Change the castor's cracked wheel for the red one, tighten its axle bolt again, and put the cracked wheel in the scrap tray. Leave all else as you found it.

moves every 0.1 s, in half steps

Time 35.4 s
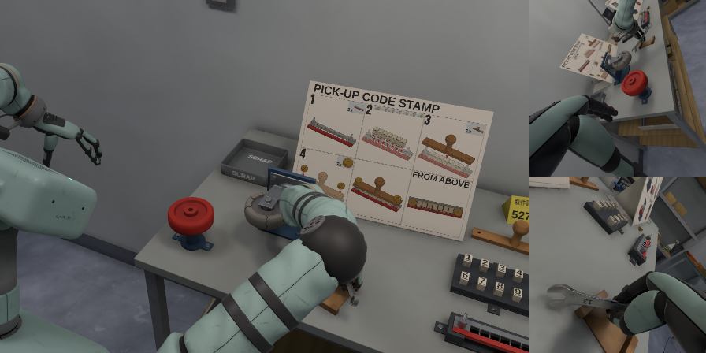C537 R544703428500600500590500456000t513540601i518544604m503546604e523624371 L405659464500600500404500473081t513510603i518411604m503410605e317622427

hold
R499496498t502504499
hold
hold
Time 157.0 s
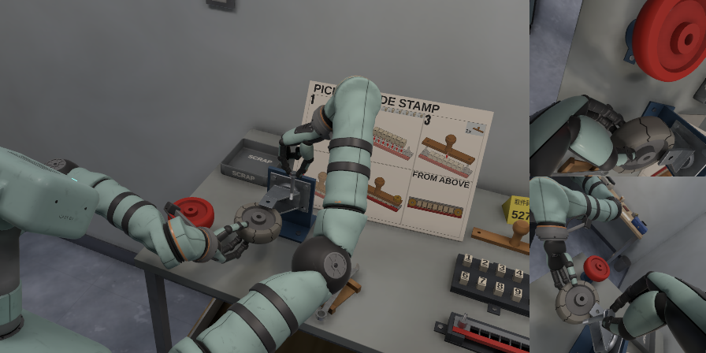C537 R517651452500600500410500544002t513529604i514550605m506537553e523648387 L492686443573500569500400500024t511480604i521445605m505443605e402659450

L474496458500516500500
L482496474500510500500
Lt507462482m499514495
L496496498
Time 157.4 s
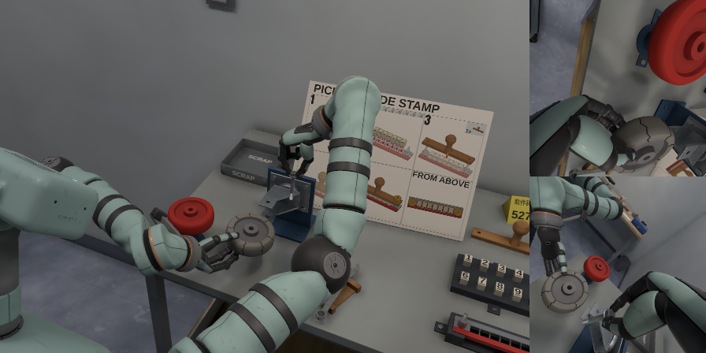C537 R517651452500600500410500544002t513529604i514550605m506537553e523648387 L488686437578500563500400500024t511480604i521445605m505443605e399659451

hold
hold
L501500494493504504500
L509504492486508512500
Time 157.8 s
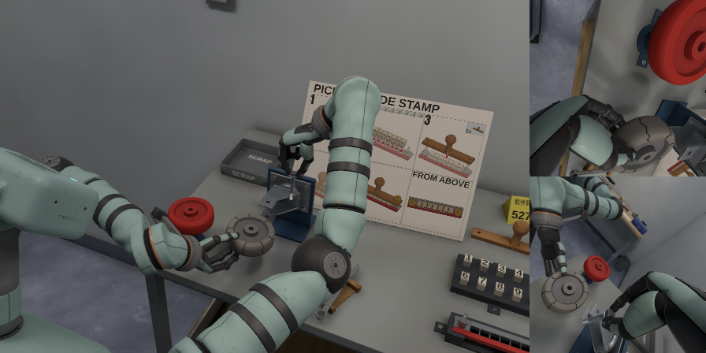C537 R517651452500600500410500544002t513529604i514550605m506537553e523648387 L488686436579503562502400502024t512480604i521445605m505443605e399659451

L517510489477514520500t508462482
L521516488472520526500
L519516489472522526500
L515514490474518522500
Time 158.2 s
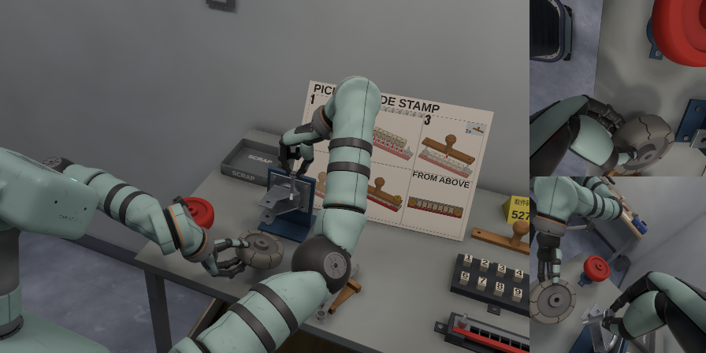C537 R517652452500600500410500544002t513529604i514550605m506537553e523648387 L493691434583529548522404520024t514480605i521445605m504443605e401659450

L510516493483512514500
L505516494493506504500
L501516497498502501500
L498514497
